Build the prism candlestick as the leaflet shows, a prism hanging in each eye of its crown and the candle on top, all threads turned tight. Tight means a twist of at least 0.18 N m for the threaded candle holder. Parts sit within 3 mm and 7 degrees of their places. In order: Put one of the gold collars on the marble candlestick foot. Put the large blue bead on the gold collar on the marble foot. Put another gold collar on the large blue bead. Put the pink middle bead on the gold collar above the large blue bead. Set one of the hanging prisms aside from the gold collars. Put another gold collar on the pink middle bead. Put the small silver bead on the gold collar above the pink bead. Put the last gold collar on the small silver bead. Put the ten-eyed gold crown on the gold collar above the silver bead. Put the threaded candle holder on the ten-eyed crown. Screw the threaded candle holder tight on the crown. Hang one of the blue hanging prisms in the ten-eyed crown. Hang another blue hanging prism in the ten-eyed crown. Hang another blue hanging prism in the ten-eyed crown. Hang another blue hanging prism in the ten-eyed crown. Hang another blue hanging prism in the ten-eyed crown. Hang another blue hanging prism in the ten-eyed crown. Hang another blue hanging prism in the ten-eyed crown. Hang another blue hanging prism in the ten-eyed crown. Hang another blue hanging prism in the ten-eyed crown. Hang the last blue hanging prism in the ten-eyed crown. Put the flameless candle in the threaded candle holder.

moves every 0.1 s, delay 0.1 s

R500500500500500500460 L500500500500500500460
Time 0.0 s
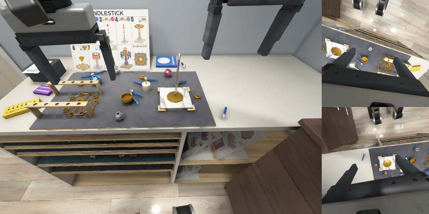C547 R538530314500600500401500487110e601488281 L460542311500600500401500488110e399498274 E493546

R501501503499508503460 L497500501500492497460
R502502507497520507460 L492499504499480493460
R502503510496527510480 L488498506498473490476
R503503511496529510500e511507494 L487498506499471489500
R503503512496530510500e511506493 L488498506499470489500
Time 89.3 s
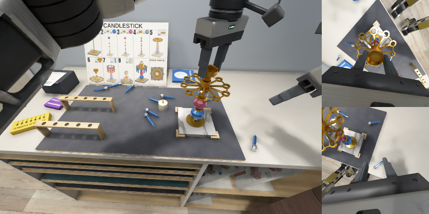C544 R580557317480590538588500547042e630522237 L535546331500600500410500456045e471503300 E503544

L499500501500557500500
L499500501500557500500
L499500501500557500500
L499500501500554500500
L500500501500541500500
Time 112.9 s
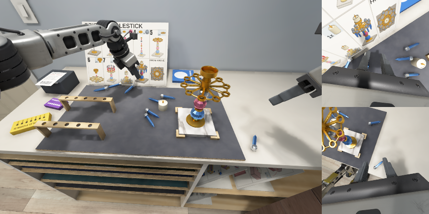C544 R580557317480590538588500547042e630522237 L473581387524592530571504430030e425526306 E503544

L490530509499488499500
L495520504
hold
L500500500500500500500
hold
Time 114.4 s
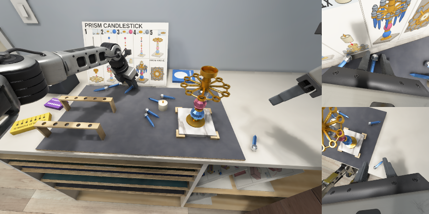C544 R580557317480590538588500547042e630522237 L467598391521592533584500446030e429535307 E503544

hold
hold
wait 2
L502483499500500499500
L505467496501500497500
L517464488504507489500e473484493
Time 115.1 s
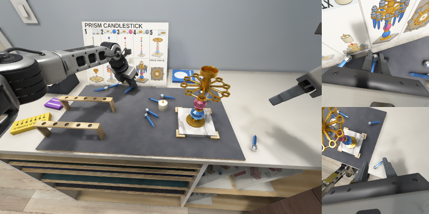C544 R580557317480590538588500547042e630522237 L468595391521592533584500446018e428534307 E503544

L529468480507514480500e463495488
L533469476508517476500
L535469475508518475500
L536468474509518475500
L535468473509518476500
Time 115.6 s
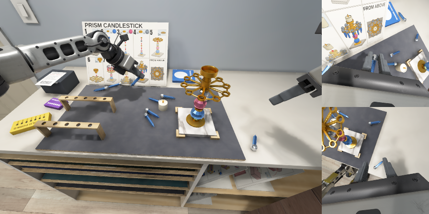C544 R580557317480590538588500547042e630522237 L480578382553577534569483429018e412533301 E503544

L533467472509517476500
L533467472509517475500
L533467472509518475500
L532467472508518476500
L531467471508518476500
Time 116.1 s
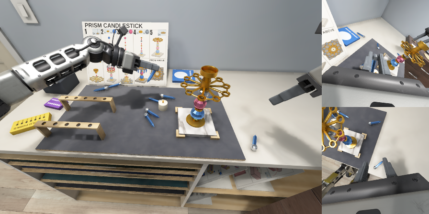C544 R580557317480590538588500547042e630522237 L501558365593534517526474407018e408546297 E503544

L530467470509517475500
L529467470509517475500
L528467471509518476500
L526471472508517476500
L522478475507515478500
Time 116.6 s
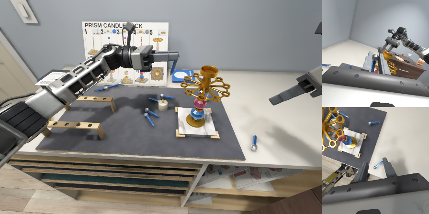C544 R580557317480590538588500547042e630522237 L517539349598488485484488402018e422560299 E503544

L514494484505510486500
L507508493
L502509498
hold
hold
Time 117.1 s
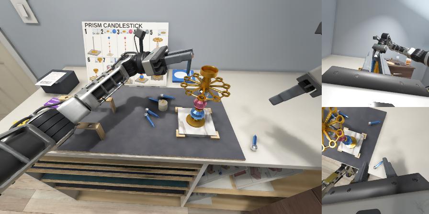C544 R580557317480590538588500547042e630522237 L524536341590469469468500405018e434566299 E503544

hold
L500502500
L500504500
L500508500
L500512500
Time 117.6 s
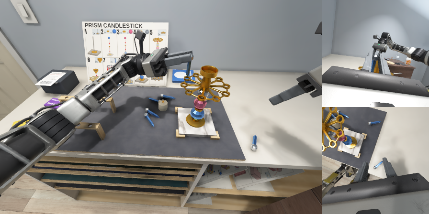C544 R580557317480590538588500547042e630522237 L524537341590469469468500405018e434566299 E503544

L500518500
L500522500
L500524500
L501522500
L500515500500500501500
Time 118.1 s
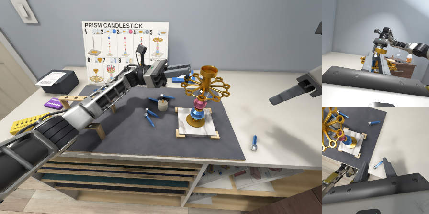C544 R580557317480590538588500547042e630522237 L524549341590469469468500405018e435570297 E503544

L500507500500500501510
L500502500500500500506
hold
hold
hold
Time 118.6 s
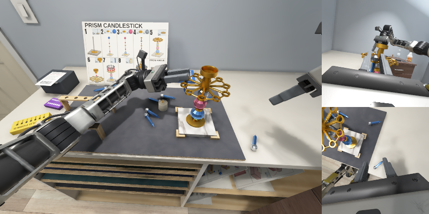C544 R580557317480590538588500547042e630522237 L524552341590469470468500405024e436571296 E503544

hold
L487494504
L473490510500499501500
L464498517499495507500e471487501
L460510523498491514500
L457518527498489518500
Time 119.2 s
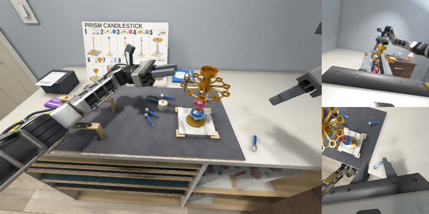C544 R580557317480590538588500547042e630522237 L512551347594476475473497404024e429568297 E503544

L455522529498487521500
L454523531498486522500
L453524530498486522500
L453524530498486522500
L452524531498486522500
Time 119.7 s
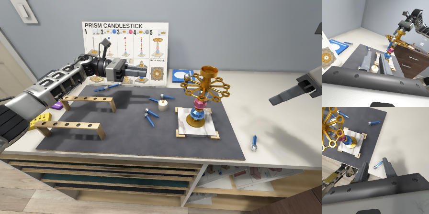C544 R580557317480590538588500547042e630522237 L486563363599515500502488401024e411558295 E503544

L451524531497486522500
L450523530497485522500
L450523529498486522500
L450523529498486523500
L451524529498486523500
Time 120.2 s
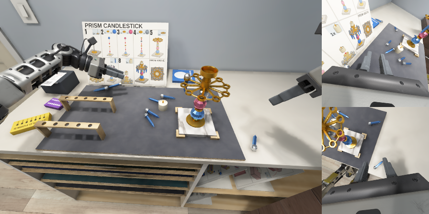C544 R580557317480590538588500547042e630522237 L458576380581555523533491406024e406547295 E503544

L454525527498486521500
L467529518498491514500
L483531510499496507500
L494521504500498503500
L499507501
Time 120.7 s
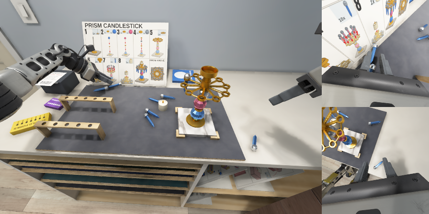C544 R580557317480590538588500547042e630522237 L440591390558574533550499414024e413543300 E503544

hold
hold
L500508502500504500500
L500511502500507500500
L503507501
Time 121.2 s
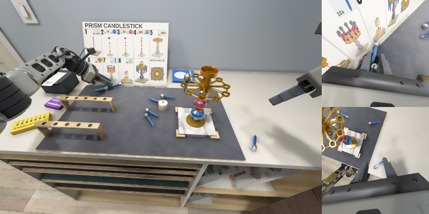C544 R580557317480590538588500547042e630522237 L440594391559574532547500412024e416544302 E503544

hold
hold
hold
L500501500500500500476
L500502499
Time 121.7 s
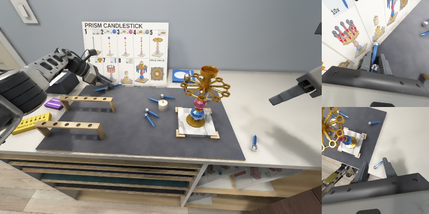C544 R580557317480590538588500547042e630522237 L440595391560574530545500411024e424543305 E503544

hold
hold
L500501500
hold
hold
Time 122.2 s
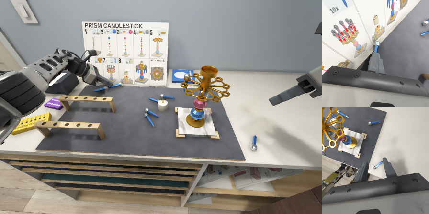C544 R580557317480590538588500547042e630522237 L440595391560574530545500411000e423543305 E503544

hold
L500497500
L500493501501501501517
L503492503504502501500
L507493503507502501500
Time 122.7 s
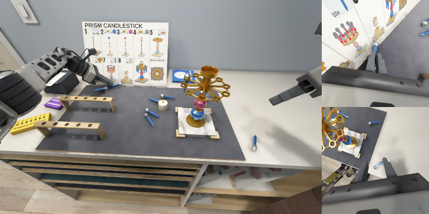C544 R580557317480590538588500547042e630522237 L441593391560574531544502410017e421543304 E503544

L508497503508503501500
L508499503507503500500
L506500502504502500500
hold
hold
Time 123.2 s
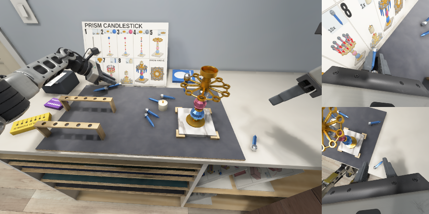C544 R580557317480590538588500547042e630522237 L444592392560571536541512409017e415546301 E503544

hold
L499506501500498500500
L498512501
L499512501500498500500
L500509501
L500505501
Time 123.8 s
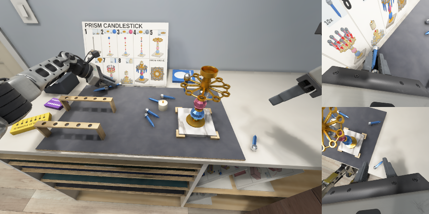C544 R580557317480590538588500547042e630522237 L444596393559571538543512410017e415547301 E503544

L500502501
hold
hold
L500500500500500500483
hold
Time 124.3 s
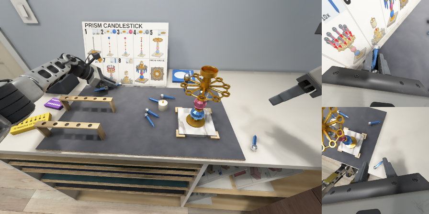C544 R580557317480590538588500547042e630522237 L444597393559571538543512411017e416548301 E503544

hold
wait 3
L503484496500503500500
L510471490501507499500
L523477476501516497500
L537493461500526495500
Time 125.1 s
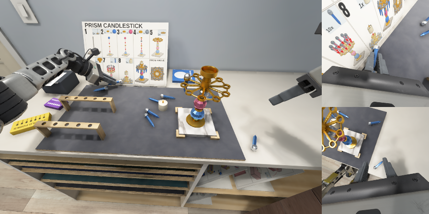C544 R580557317480590538588500547042e630522237 L446591391561571536539512409010e413546300 E503544

L542502455500530495500
L538505458501528495500
L525511472500518496500
L511516488500507498500
L503512497
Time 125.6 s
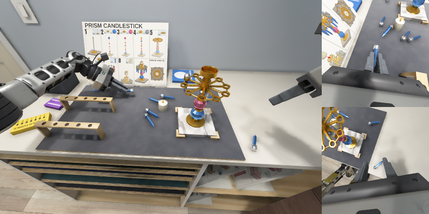C544 R580557317480590538588500547042e630522237 L464592371576565505496512401010e411550298 E503544

hold
L500500500
hold
L500501500
L500504500
L500506500
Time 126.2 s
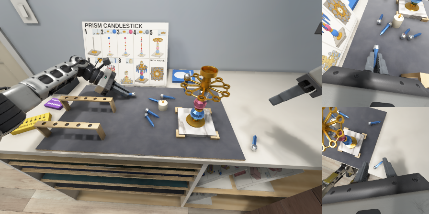C544 R580557317480590538588500547042e630522237 L465595370576565504494512401010e411552297 E503544

L500506500
L501504500500500500511
hold
hold
hold
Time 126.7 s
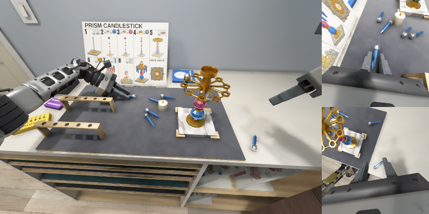C544 R580557317480590538588500547042e630522237 L465597370576565504495512401021e412553297 E503544

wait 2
L501487500500500502500
L502475500499500505500
L505479500498500516500e500475507
L509491499498500527509e508470512
L511495499498499531500e518469516
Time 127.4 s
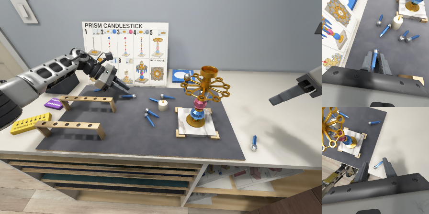C544 R580557317480590538588500547042e630522237 L466590370568573503493510401021e411546299 E503544

L510495499498499532500e527472516
L508494499498499532500
L507497500498499530500
L505509500498500521500
L503520500499500511500
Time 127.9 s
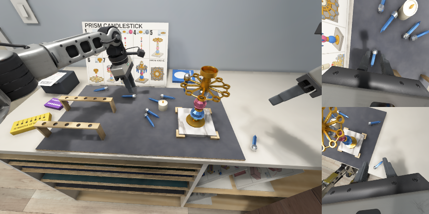C544 R580557317480590538588500547042e630522237 L471587370515599500491502400030e427532307 E503544

L501517500500500505500
L501506500
hold
hold
L499507500
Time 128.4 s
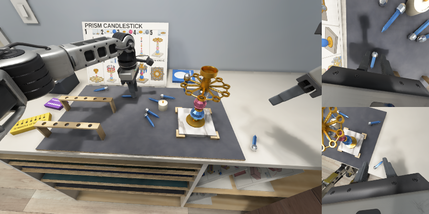C544 R580557317480590538588500547042e630522237 L472593370504600500491500400030e433533308 E503544

L499514500500499500500
L499514500
L500509500
L500504500
L500502500
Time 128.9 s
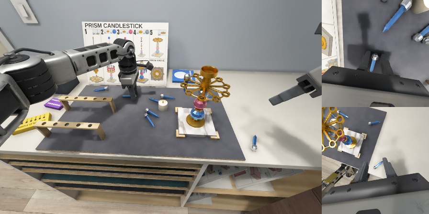C544 R580557317480590538588500547042e630522237 L472598370504600500492500400030e433536308 E503544

hold
L500500500500500500479
L500500500
hold
hold
